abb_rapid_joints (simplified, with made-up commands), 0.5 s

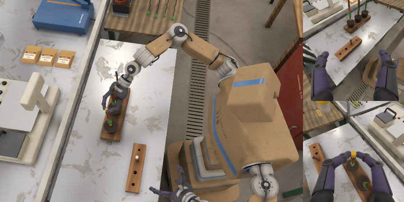R joints 117 33 -109 79 -37 11 -162, 623 -159 285, 58 49 -64, 65 -76 0, 9, tips 0 -13 146, 0 13 146. L joints 77 64 -40 131 -70 11 -166, 392 189 284, 40 -68 -61, -86 -51 0, 126, tips 0 75 146, 0 -74 147. Torso joints 459. Base. Camera 520 392 1387, -9 -46 -88, -99 12 4
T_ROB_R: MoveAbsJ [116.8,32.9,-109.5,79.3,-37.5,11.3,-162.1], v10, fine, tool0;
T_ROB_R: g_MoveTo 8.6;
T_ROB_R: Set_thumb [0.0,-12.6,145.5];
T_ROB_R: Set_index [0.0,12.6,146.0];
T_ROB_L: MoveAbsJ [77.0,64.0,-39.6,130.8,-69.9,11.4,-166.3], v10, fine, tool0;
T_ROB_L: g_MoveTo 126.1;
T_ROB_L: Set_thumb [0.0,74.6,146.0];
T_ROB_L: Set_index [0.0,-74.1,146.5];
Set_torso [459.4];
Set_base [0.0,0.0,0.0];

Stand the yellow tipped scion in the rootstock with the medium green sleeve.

T_ROB_R: MoveAbsJ [116.2,33.2,-109.6,79.6,-37.0,10.8,-162.3], v10, fine, tool0;
T_ROB_R: g_MoveTo 0.0;
T_ROB_R: Set_thumb [0.0,-11.6,145.5];
T_ROB_R: Set_index [0.0,11.6,146.0];
